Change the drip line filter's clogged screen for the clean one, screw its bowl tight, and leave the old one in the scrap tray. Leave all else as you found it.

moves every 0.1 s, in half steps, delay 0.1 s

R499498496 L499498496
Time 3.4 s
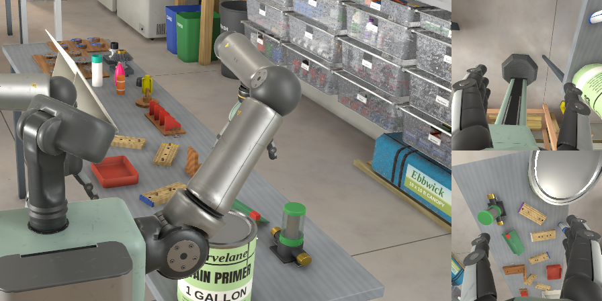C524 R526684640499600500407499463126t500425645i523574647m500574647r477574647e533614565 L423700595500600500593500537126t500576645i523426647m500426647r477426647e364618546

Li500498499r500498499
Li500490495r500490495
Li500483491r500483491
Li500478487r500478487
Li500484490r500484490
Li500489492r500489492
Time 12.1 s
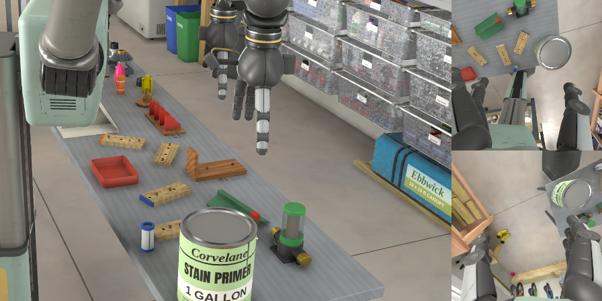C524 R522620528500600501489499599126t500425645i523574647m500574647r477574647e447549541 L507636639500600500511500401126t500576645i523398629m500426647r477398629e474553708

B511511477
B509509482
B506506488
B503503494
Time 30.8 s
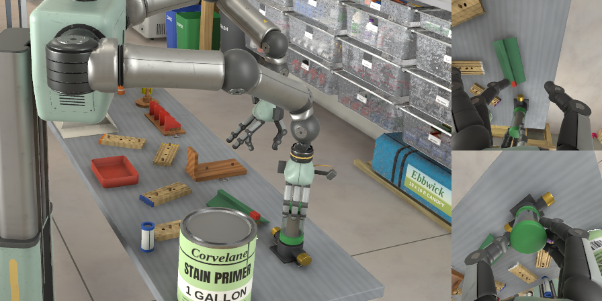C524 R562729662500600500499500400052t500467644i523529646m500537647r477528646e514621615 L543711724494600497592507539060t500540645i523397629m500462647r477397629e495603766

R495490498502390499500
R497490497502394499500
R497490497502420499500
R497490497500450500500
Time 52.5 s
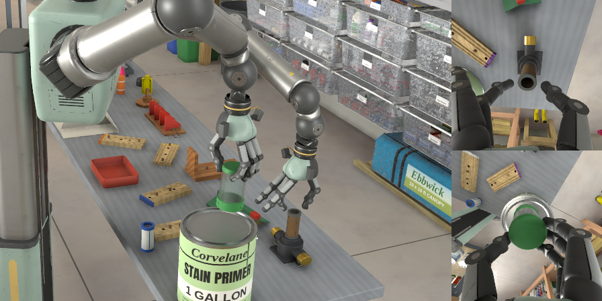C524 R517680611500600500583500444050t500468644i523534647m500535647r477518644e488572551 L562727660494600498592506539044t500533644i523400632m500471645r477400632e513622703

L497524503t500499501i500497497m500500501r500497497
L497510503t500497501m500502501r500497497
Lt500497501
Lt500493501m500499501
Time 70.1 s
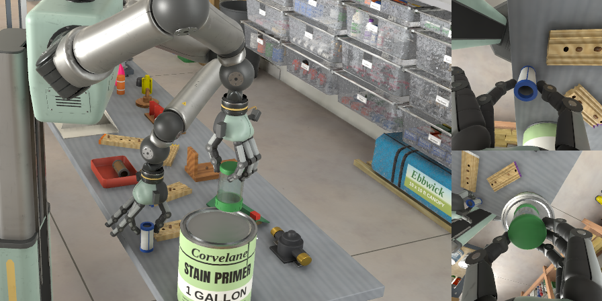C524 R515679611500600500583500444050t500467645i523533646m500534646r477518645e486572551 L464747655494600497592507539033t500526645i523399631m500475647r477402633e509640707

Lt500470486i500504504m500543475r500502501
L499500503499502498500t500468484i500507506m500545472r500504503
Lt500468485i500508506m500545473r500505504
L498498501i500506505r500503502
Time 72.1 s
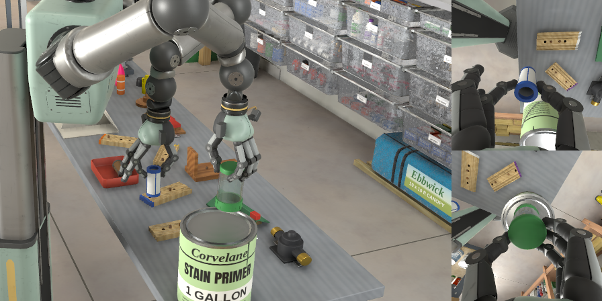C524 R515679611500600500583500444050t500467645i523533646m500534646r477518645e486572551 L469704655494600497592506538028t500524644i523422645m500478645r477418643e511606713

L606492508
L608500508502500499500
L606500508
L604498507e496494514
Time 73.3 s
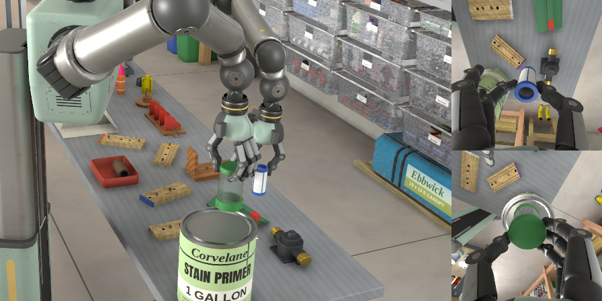C524 R516679611500600500583500444050t500467645i523533646m500534646r477518645e486572551 L540701658493600499592507539028t500524644i523422645m500478645r477419644e511602720

L596508508
L567526505
L535544503
L512550504
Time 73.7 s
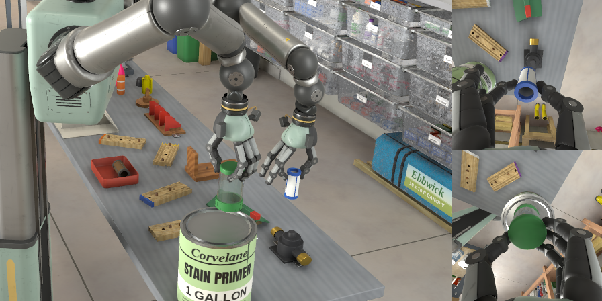C524 R516679611500600500583500444050t500467645i523533646m500534646r477518645e486572551 L560704659493600499592507539028t500524644i523422645m500478645r477419644e511607707

L499548504
L497546503
L497542503
L496528501
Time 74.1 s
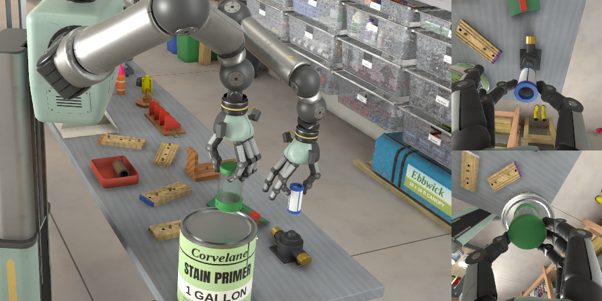C524 R515679611500600500583500444050t500467645i523533646m500534646r477518645e486572551 L562715659494600499592506539028t500524644i523422645m500478645r477419644e512614704

L496512501499500498500
hold
hold
L497498503
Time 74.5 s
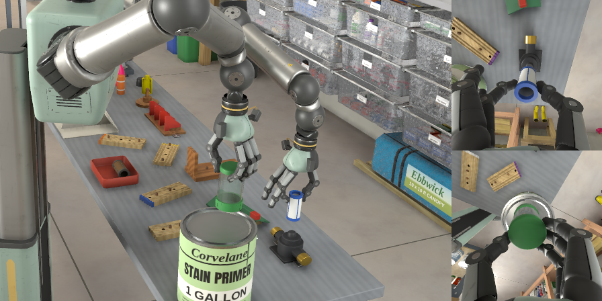C524 R516680611500600500583500444050t500467645i523533646m500534646r477518645e486572551 L562719659494600499592506539028t500524644i523422645m500478645r477419644e512617704

hold
L497500503
L497512503
L498526505
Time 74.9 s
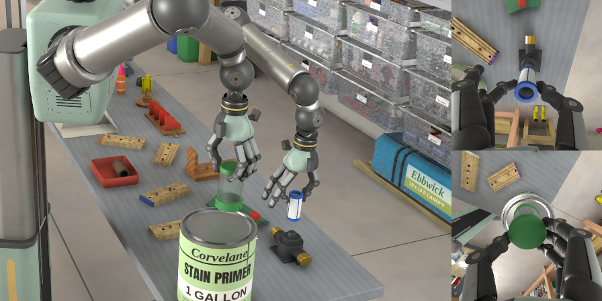C524 R515679611500600500583500444050t500467645i523533646m500534646r477518645e486572551 L562720659495600499592505539028t500524644i523422645m500478645r477419644e512617704

L498536505500502500500
L498542507
L498536505
L497526503
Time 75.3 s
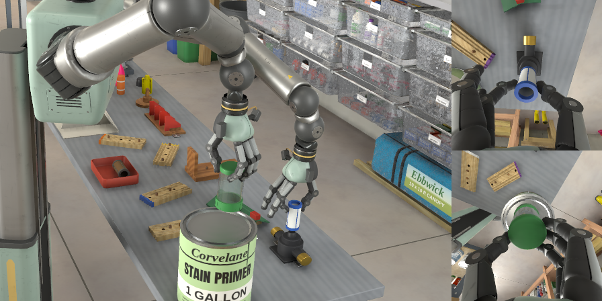C524 R515679611500600500583500444050t500467645i523533646m500534646r477518645e486572551 L562728660494600499592506538028t500524644i523422645m500478645r477419644e511622702

L498520501
L497520503
L497520503
L498522505
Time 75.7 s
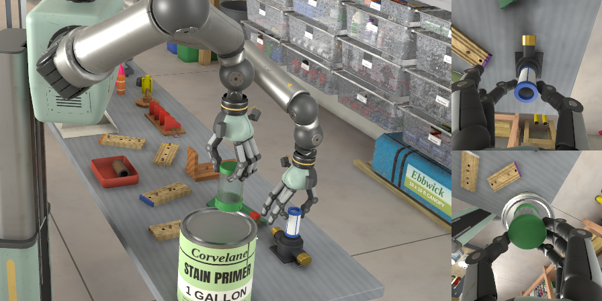C524 R515679611500600500583500444050t500467645i523533646m500534646r477518645e486572551 L562733660494600499592506538028t500524644i523422645m500478645r477419644e511626700

L498520505
L497516503
L497516503
hold
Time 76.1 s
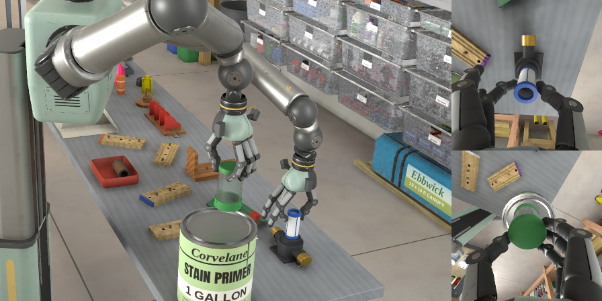C524 R515679611501600500583500444050t500467645i523533646m500534646r477518645e486572551 L562734660495600499592505538028t500524644i523422645m500478645r477419644e510628699

hold
hold
L495514504t500477491m500537483
L495510504500498500500t500492498m500514497
L497508503t500501500m500500501
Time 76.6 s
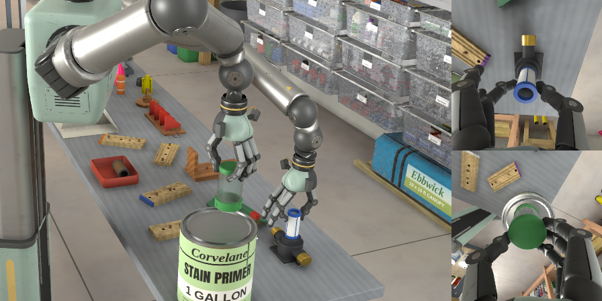C524 R515679611500600500583500444050t500467645i523533646m500534646r477518645e486573551 L563734660495600499592506538028t500523643i523422645m500477645r477419644e510628699

L497506503
L495502504500498500500t500501500m500501500
L494496502t500501500m500501499
L494482502t500503500m500499499
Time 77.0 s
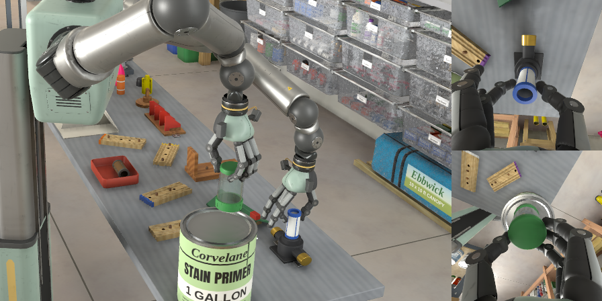C524 R516680611500600500583500444050t500467645i523533646m500534646r477518645e486572551 L563735660494600498592506539033t500525643i523422645m500474647r477419644e510628699

L495470504t500502500i500498499m500500499r500499499
L495456504500502500500t500506500i500494497m500496499r500495497
L495444504t500509501i500487493m500492500r500487492
R497498503 L493434515500502500500t500512501i500486492m500489501r500486492
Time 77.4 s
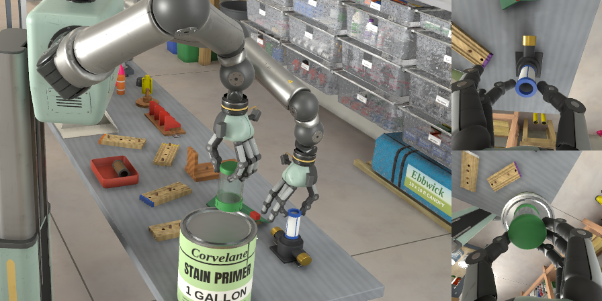C524 R515679611500600500583500444050t500467645i523533646m500534646r477518645e486572551 L563729660494600499592506539036t500528644i523421644m500474646r477418644e511624702

R499498504 L489432531i500487492m500491501r500487491
R507498515 L481454561i500489492r500489492
R518498528 L473478587i500491494
R538498548 L469490601i500493495r500495495
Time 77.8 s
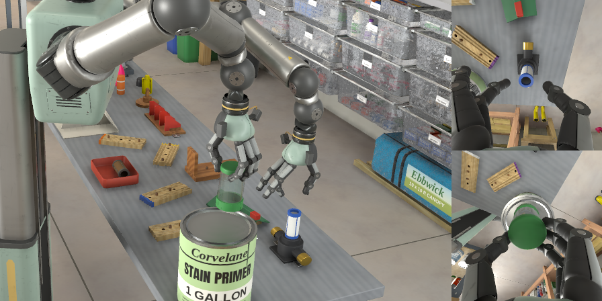C524 R516679612500600501583500444050t500467645i523533646m500534646r477518645e487572552 L561717666495600499592505538057t500538645i523406635m500463646r477403634e512614713

R556498565499500498500 L469492601i500495496r500497497
R566500577501500497500 L471492601
R569500578 L470492599
R569498578 L468492598i500497497
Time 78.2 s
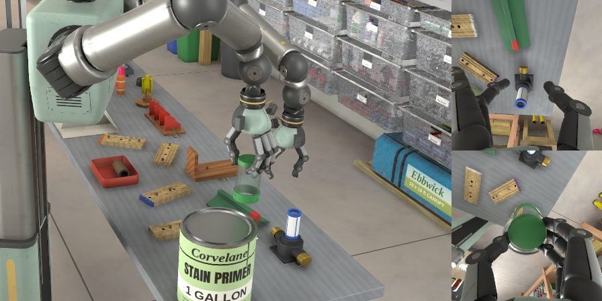C524 R528680625501600500583500444050t500467645i523533646m500534646r477518645e495573565 L555715689495600498592505538059t500539645i523400631m500463646r477398629e509610736

R569498580501500497500 L467490596
R572498581 L470490597
R572498581501500497500 L470492597e464488563
R571500579 L471492590
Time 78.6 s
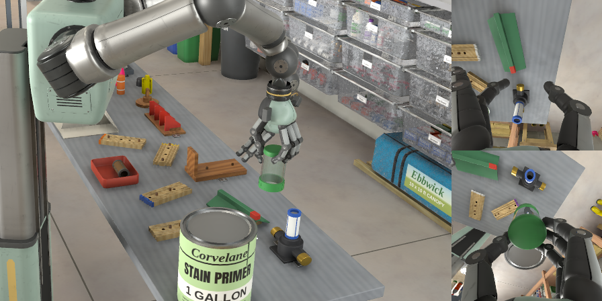C524 R544680642501600501583499444050t500467645i523533646m500534646r477518645e503576584 L549713710495600499592505538059t500539645i523400632m500463646r477398629e502608755

R567504574501502497500 L474492579
R553520556 L481494557
R532538533 L488494532
R514550510501500497500 L493494511
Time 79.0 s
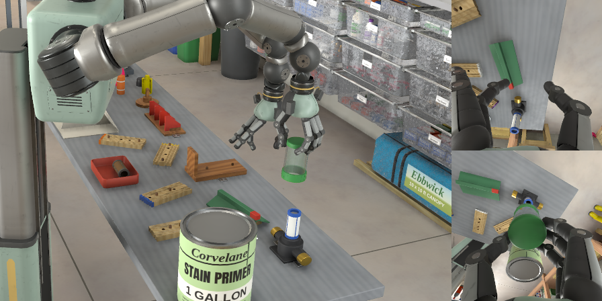C524 R559682659502600501583499444050t500467645i523533646m500534646r477518645e507583605 L544712728495600498592505538059t500539645i523400632m500463646r477398629e493606767

R503552497
R497552492501500497500
R497552497
R497550499
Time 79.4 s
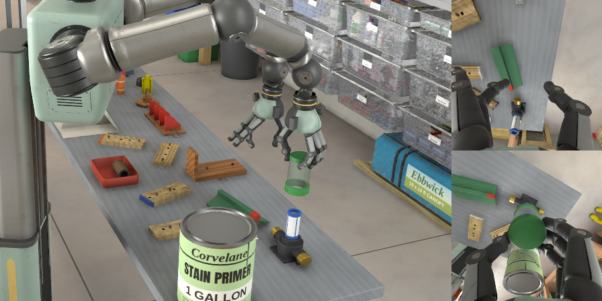C524 R561694661503600501583499444050t500467645i523533646m500534646r477518645e509591608 L544711729495600499592505538059t500539645i523400632m500463646r477398629e492606768

R497546499
R497532499
R497514497
hold
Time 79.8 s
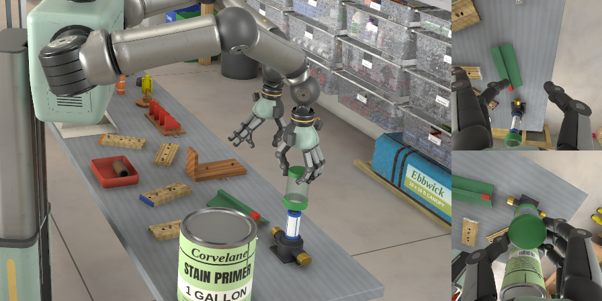C524 R561704661503600501583499444050t500467645i523533646m500534646r477518645e511597609 L544712730495600499592505538059t500539645i523400632m500463646r477398629e492606768

hold
L497498497
hold
hold
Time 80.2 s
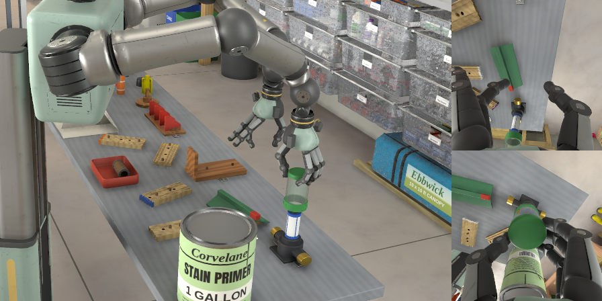C524 R561704661503600502583498444050t500467645i523533646m500534646r477518645e511597609 L544712729495600499592505538059t500539645i523400632m500463646r477398629e492606768

hold
R496498495
R496498493 L498498494
hold
hold
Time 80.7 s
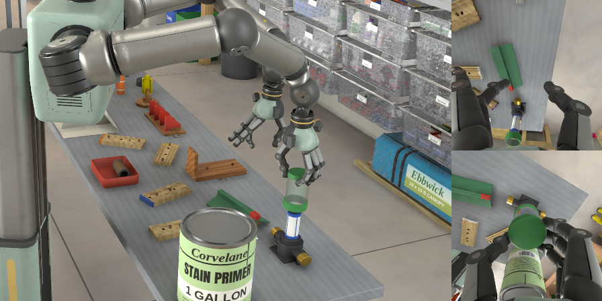C524 R561704660503600502583498444050t500467645i523533646m500534646r477518645e511597609 L544712729495600499592505538059t500539645i523400632m500463646r477398629e493606768

hold
R496508495498500501500
R498522494497500503500
R498544494
R497562497
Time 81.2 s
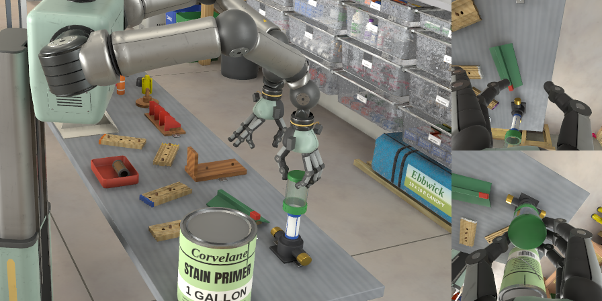C524 R561706660502600500583499444050t500467645i523533646m500534646r477518645e511599610 L544712729495600499592505538059t500539645i523400632m500463646r477398629e493606768

R499566496
R497560497
R497546497
R497530497
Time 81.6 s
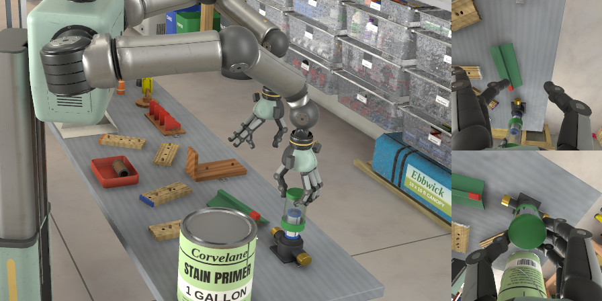C524 R561720660501600500583499444050t500467645i523533646m500534646r477518645e512608613 L544712729495600499592505538059t500539645i523400632m500463646r477398629e493606768

R497522497
R497520497
R497514497
R497508497
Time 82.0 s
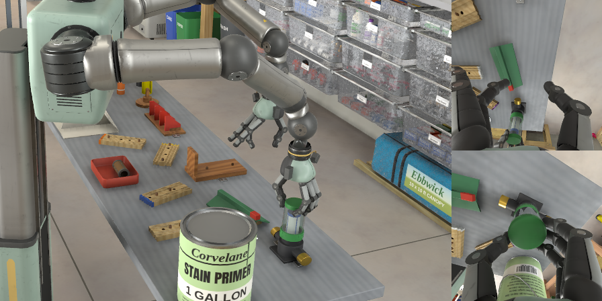C524 R561727660501600500583499444050t500467645i523533646m500534646r477518645e512613614 L544712729495600499592505538059t500539645i523400632m500463646r477398629e493606768

Rt500532489i500475492m500478495
hold
hold
R497502499501516502500
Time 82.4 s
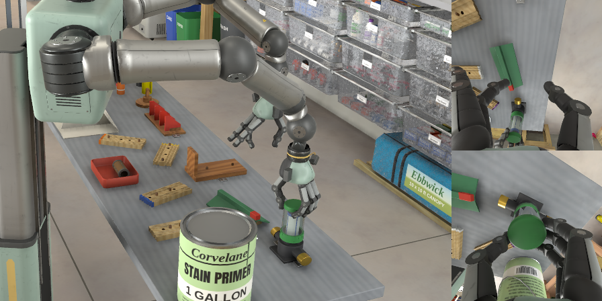C524 R561727660502600500583499444050t500467645i523533646m500534646r477518644e512614614 L544712729495600499592505538059t500539645i523400632m500463646r477398629e493606768

R496502501499538504500
R494502502499568504500
R493502504501596502500
R496504506500608500500
